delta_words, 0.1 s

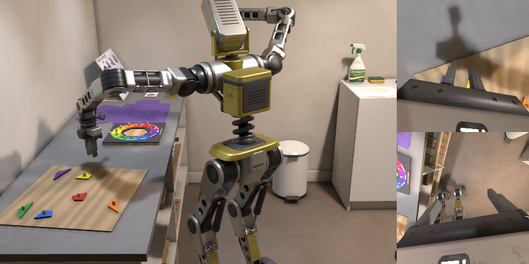R 129 439 2254, 0 100 0, 83 0 56, 110. L -463 723 1727, 1 100 0, 75 0 -67, 28. Base. Camera 794, -1 35 94, 100 3 0

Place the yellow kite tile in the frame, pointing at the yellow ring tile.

R right 0 L left 8 down 5 near 53 tipaway 0 B500500500
